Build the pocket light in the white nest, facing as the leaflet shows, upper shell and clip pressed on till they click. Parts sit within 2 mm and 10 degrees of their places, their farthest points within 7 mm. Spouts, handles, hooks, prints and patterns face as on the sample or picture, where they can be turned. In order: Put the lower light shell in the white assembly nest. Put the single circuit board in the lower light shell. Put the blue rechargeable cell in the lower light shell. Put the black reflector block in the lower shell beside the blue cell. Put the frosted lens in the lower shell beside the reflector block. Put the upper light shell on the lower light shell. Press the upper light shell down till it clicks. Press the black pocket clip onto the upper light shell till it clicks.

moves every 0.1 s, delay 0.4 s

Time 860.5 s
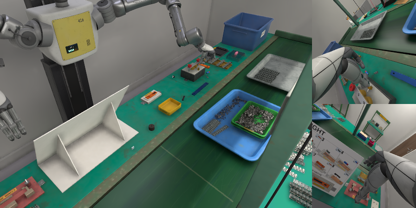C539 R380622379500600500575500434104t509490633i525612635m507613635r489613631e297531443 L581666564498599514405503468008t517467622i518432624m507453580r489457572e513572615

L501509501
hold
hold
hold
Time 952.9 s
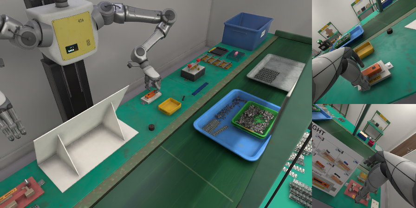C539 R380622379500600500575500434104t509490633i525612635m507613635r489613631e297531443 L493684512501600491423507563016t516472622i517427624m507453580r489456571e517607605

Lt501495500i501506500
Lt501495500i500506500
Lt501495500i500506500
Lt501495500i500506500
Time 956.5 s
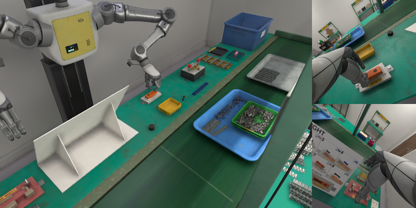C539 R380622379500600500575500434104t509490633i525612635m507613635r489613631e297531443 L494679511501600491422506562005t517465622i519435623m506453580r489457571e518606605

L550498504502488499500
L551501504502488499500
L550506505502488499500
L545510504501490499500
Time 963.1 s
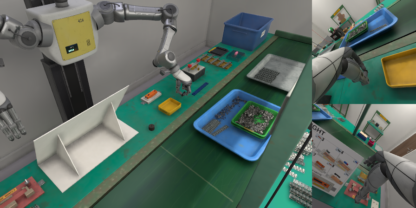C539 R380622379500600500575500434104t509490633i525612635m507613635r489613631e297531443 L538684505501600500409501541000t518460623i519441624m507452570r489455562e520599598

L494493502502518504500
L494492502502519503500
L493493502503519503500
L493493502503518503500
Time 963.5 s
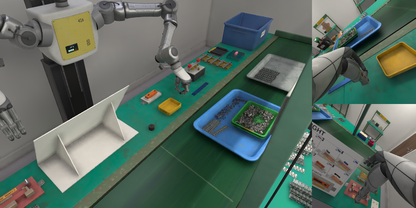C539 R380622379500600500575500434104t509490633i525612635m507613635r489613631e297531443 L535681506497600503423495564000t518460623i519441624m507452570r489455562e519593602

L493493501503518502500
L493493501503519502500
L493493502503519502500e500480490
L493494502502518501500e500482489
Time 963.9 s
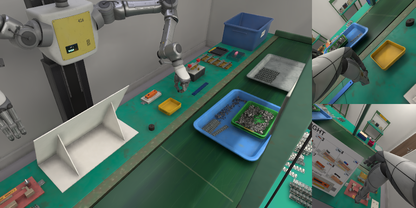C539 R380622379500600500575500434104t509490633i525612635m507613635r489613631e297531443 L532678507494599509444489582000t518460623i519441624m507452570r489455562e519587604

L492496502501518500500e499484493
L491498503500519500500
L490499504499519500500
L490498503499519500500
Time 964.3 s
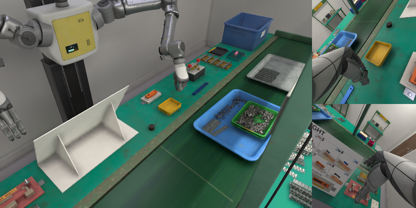C539 R380622379500600500575500434104t509490633i525612635m507613635r489613631e297531443 L530676507495599515468484594000t518460623i519441624m507452570r489455562e518579602

L490499503499519500500
L490499503499519500500
L490500504499519500500
L490500503498519501500
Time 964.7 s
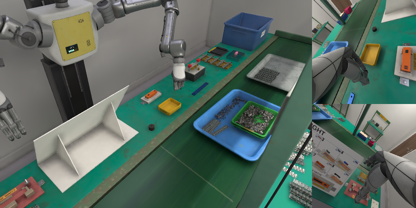C539 R380622379500600500575500434104t509490633i525612635m507613635r489613631e297531443 L526675508499599515495485599000t518460623i519441624m507452570r489455562e518574600

L491499503498519501500
L491499503499519501500
L490499504499520501500
L490499504499520501500e502508499
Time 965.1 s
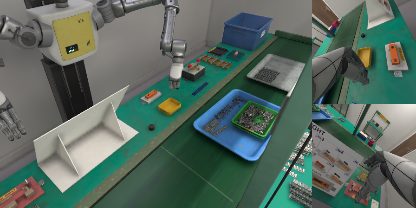C539 R380622379500600500575500434104t509490633i525612635m507613635r489613631e297531443 L523675509503599513519487597000t518460623i519441624m507452570r489455562e517570598

L491499503499519501500
L491500503499519501500
L491500503499519501500
L491499503499519501500
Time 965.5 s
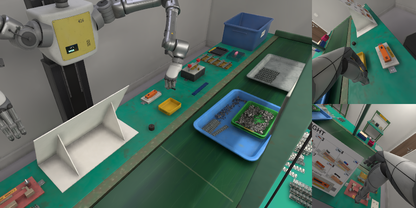C539 R380622379500600500575500434104t509490633i525612635m507613635r489613631e297531443 L519675510505599509549490587000t518460623i519441624m507452570r489455562e518574598

L491499504499519501500
L491499504499519501500
L491500503499519502500t501493497i501505498r500499499e502506490
L492500503499519502500
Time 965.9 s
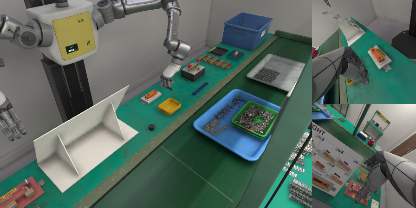C539 R380622379500600500575500434104t509490633i525612635m507613635r489613631e297531443 L515675511506600506571492570000t518460623i519441624m507452570r489455562e519577598

L492499503500519501500
L491499503500519501500
L491499503500519502500
L491500503500518502500
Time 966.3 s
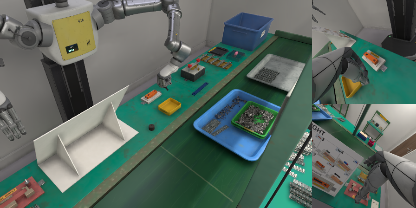C539 R380622379500600500575500434104t509490633i525612635m507613635r489613631e297531443 L511675512505600502588495548000t518460623i519441625m507452570r489454562e520581595

L491500503500518501500e501502486
L491499503500519501500e501502485
L492499503500519502500e501503484
L492500503500519502500
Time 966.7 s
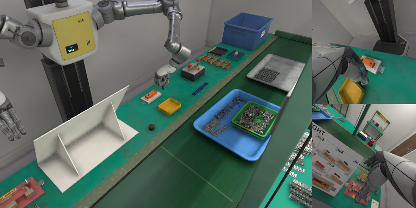C539 R380622379500600500575500434104t509490633i525612635m507613635r489613631e297531443 L508675513503600501598497521000t518459622i519440625m507452570r489454562e520583591

L491500503501519501500
L491499503501519501500
L491499503501519502500
L491499503501518502500
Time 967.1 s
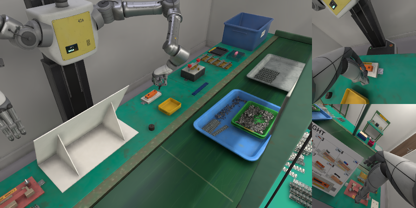C539 R380622379500600500575500434104t509490633i525612635m507613635r489613631e297531443 L504675514501600499600499494000t518459622i519440625m507452570r489454562e521584586

L491500503501518501500e499500485
L492501503500518501500
L493503502500515501500
L495506502501511501500
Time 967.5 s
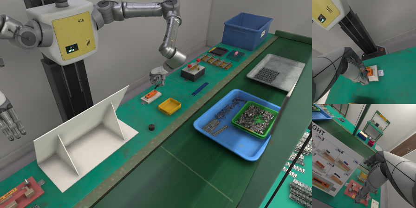C539 R380622379500600500575500434104t509490633i525612635m507613635r489613631e297531443 L501675515498600500594502466000t518459622i519440625m507452570r489454562e521586580

L497509502501507500500
L498510502
L499509501500501500500
L500506501
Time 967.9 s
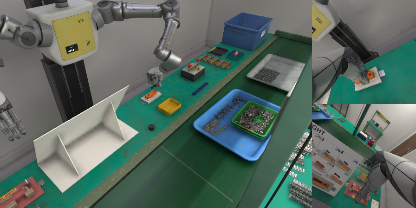C539 R380622379500600500575500434104t509490633i525612635m507613635r489613631e297531443 L497676516497600501584503445000t518459622i519440625m507452570r489454562e520587575

hold
hold
hold
Lt501494498i501507496
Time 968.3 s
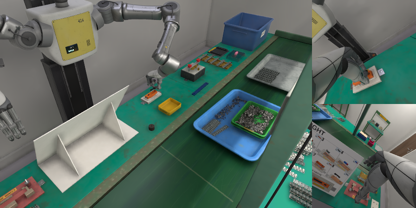C539 R380622379500600500575500434104t509490633i525612635m507613635r489613631e297531443 L497680516497600502581504441000t518459622i519440625m507452570r489454562e520590572

hold
hold
hold
L499500501
L499501501
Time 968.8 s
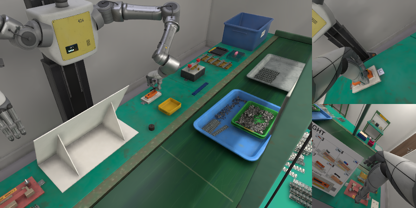C539 R380622379500600500575500434104t509490633i525612635m507613635r489613631e297531443 L497681516497600502581504441000t518459622i519440625m507452570r489454562e520590572

L499503501
L500504501
L500504501
L500503501
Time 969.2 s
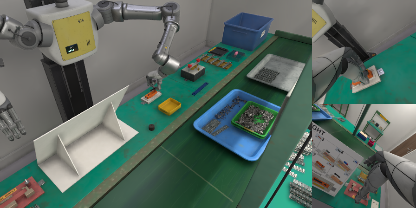C539 R380622379500600500575500434104t509490633i525612635m507613635r489613631e297531443 L497681516497600502581504441000t518460623i519440625m507452570r489454562e520590572

L499503501
hold
hold
L500500501
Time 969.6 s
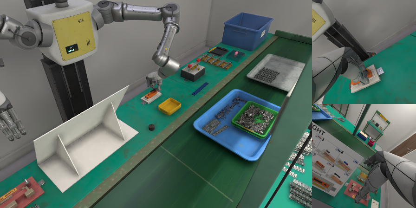C539 R380622379500600500575500434104t509490633i525612635m507613635r489613631e297531443 L497683516497600502581504441000t518460623i519440625m507452570r489454562e520591572

hold
hold
hold
L500500502500502500500t501488495i502511494m500500501r500501501
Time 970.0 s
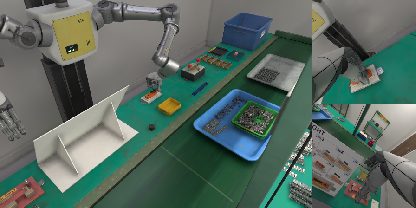C539 R380622379500600500575500434104t509490633i525612635m507613635r489613631e297531443 L497683516497600502581504441000t518460623i519440625m507452570r489454562e520592572

L500501502500504500500t502481491i504518489
L500503501499504500500t503476489i505522486m500500499
L500505501499503500500t503476488r500499499
L500507501t503476488r500499498e499503494
L500510501t503476488m500500499
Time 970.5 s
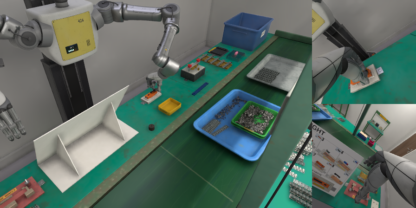C539 R380622379500600500575500434104t509490633i525612635m507613635r489613631e297531443 L497683516497600502580504441000t518460623i519440625m507452570r489454562e520592572

L500512501t503476489
L500514501t503476490
L500515501t503476490
L501513502t503476490
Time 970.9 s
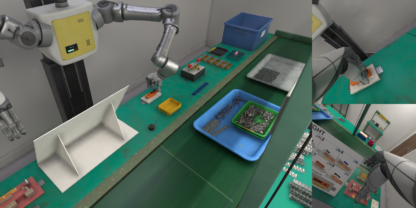C539 R379622379500600500575500434104t509490633i525612635m507613635r489613631e297531443 L497684516497600502578504437000t518460622i519440624m507452569r489454561e520592571

Lt503476490
Lt503476490
L501510502t503476490
L501506502t503476490
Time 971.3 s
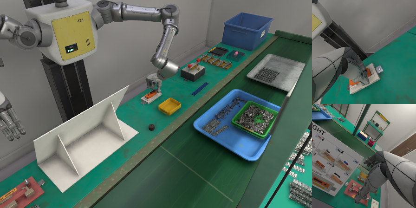C539 R379622379500600500575500434104t509490633i525612635m507613635r489613631e297531443 L496685516497600502578503437000t518461622i519440623m507452568r489454561e520593570

L501501502t503476490m500499499
L501497502t503476490
L501494502t503476489
L500493501t503477489i505523486
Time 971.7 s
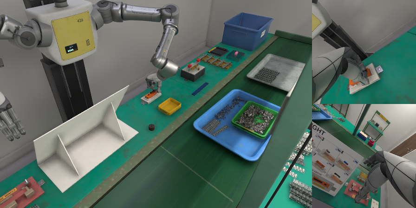C539 R379622379500600500575500434104t509490633i525612635m507613635r489613631e297531442 L496685516497600502578503437000t518461622i519440623m507452568r489454561e520593570

L499495501t503477488i505523485
L499496501t503477488
Lt503476488
Lt503476488
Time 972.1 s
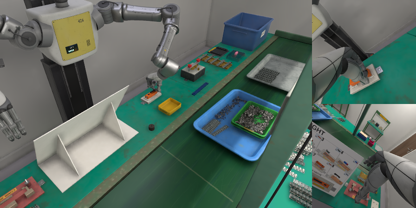C539 R380622379500600500575500434104t509490633i525612635m507613635r489613631e297531443 L497684516497600502578504437000t518460623i519440625m507451567r489454561e520592571

Lt503477488
Lt503477488
Lt503477488
Lt503477488
Lt503477488
Lt503477488
Lt503477488
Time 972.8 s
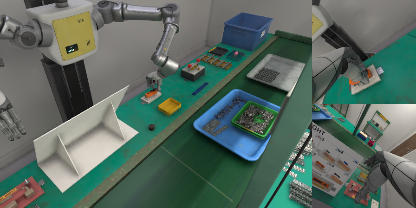C539 R380622379500600500575500434104t509490633i525612635m507613635r489613631e297531443 L497682516497600502578504437000t518460623i519441625m507451567r489454561e520591571

L500501501t503477488
L500502501t503477488
L500502501t503477488
L500502501t502482492i503518489
L500502501t501494498i501506497
Lt500501500i499500500
Li499499500
Lt500502500i500498500
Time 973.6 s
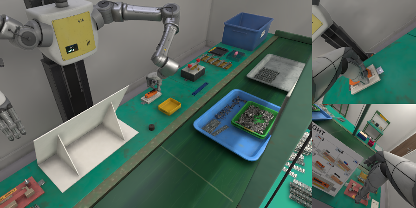C539 R380622379500600500575500434104t509490633i525612635m507613635r489613631e297531443 L497683516497600502578504437000t518460623i519441625m507451567r489454561e520592571

Li500498500
Lt500503500i500496500m500500501r500500501
Lt499505499i499494499m500501506r500502505
Li499494499r500501506
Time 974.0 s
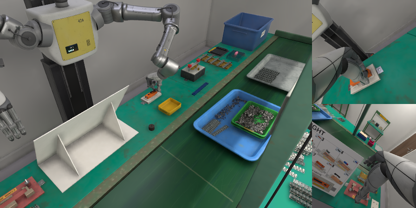C539 R380622379500600500575500434104t509490633i525612635m507613635r489613631e297531443 L497684516497600502578504437000t518460623i519440625m507451567r489454561e520592571

Lm500500506r500501506
Lt500501500m500500506r500501506
Lm500500502
Lm500500502r500501503
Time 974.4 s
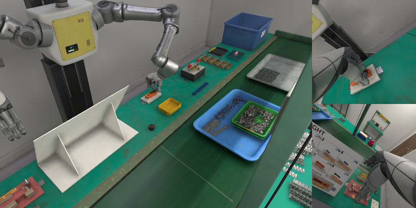C539 R380622379500600500575500434104t509490633i525612635m507613635r489613631e297531443 L497684516497600502578503437003t517463623i519436624m507451569r489454562e520592571

Li500501500m500500502
Lr500500501
hold
Lm500500502
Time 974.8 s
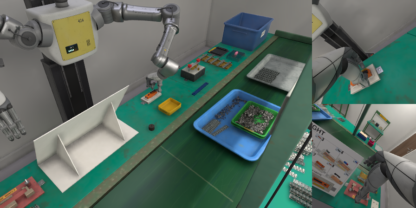C539 R380622379500600500575500434104t509490633i525612635m507613635r489613631e297531443 L497684516497600502578504437008t517466622i518432624m507452576r489456570e520592571

hold
L500498501m500501501
L500496501m500501501
L500492501
L499488502e500491499
L497483503
L495478505t500501500i500498500
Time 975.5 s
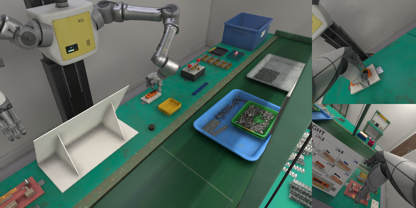C539 R380622379500600500575500434104t509490633i525612635m507613635r489613631e297531443 L497683516497600502578504437007t517466622i518433624m507453580r489456571e520592571

L492472508t499505500i499495500
L489470511t499508500i499492500
L487471512t498510500i498490500
L487474512i499493500e499483511
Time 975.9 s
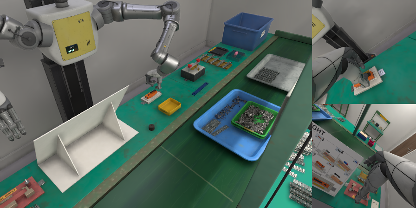C539 R380622379500600500575500434104t509490633i525612635m507613635r489613631e297531443 L496678517497600502578503437007t517466622i518433624m507453580r489456571e520588572

L490481510e499487507
L494487506e499492503
hold
L499498502
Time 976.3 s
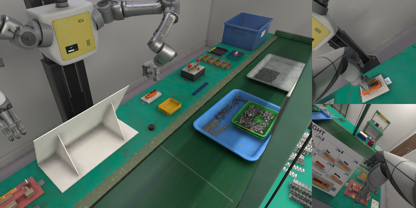C539 R380622379500600500575500434104t509490633i525612635m507613635r489613631e297531443 L492667520498600501578503437018t516473622i517425624m507453580r489456571e520581578

hold
hold
hold
hold
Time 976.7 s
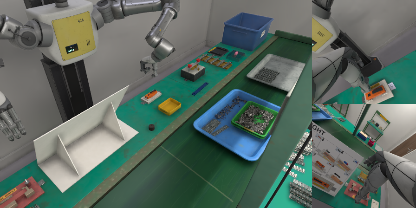C539 R380622379500600500575500434104t509490633i525612635m507613635r489613631e297531443 L489661523497600502578503437024t515477622i517421624m507453580r489456571e520577580

hold
hold
hold
hold
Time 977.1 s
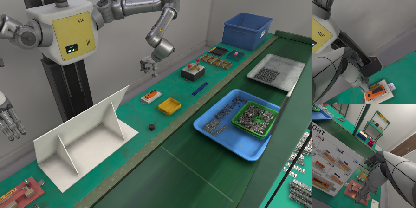C539 R380622379500600500575500434104t509490633i525612635m507613635r489613631e297531443 L489661523497600502578503437024t515477622i517421624m507453580r489456571e520577580

hold
hold
hold
hold
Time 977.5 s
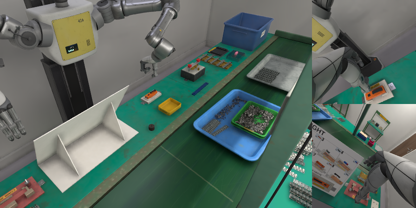C539 R380622379500600500575500434104t509490633i525612635m507613635r489613631e297531443 L489661523497600502578504437024t515477622i517421624m507453580r489456571e520577580

done
